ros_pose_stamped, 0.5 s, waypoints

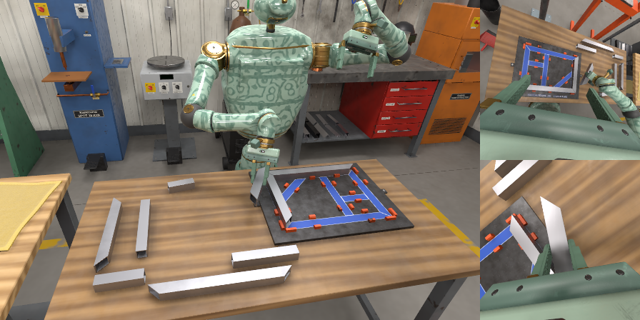R 527 -137 107, 40 -19 -89, -43 -90 0, 32. L 407 209 456, 51 -26 -82, -10 -97 24, 110. Base. Camera 1352 -378 739, -83 17 -54, 18 98 3
right_pose: {position: {x: 0.5270, y: -0.1370, z: 0.1067}, orientation: {x: 0.950, y: -0.213, z: 0.224, w: 0.049}}
right_gripper: {position: 0.0318}
left_pose: {position: {x: 0.4072, y: 0.2094, z: 0.4558}, orientation: {x: 0.954, y: -0.018, z: 0.269, w: 0.129}}
left_gripper: {position: 0.1100}
base: {forward: 0.0000, left: 0.0000, turn_left: 0.000}

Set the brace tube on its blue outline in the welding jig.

right_pose: {position: {x: 0.4931, y: -0.0348, z: 0.0969}, orientation: {x: 0.933, y: -0.280, z: 0.216, w: 0.064}}
right_gripper: {position: 0.0009}
left_pose: {position: {x: 0.4070, y: 0.2095, z: 0.4558}, orientation: {x: 0.954, y: -0.018, z: 0.269, w: 0.130}}
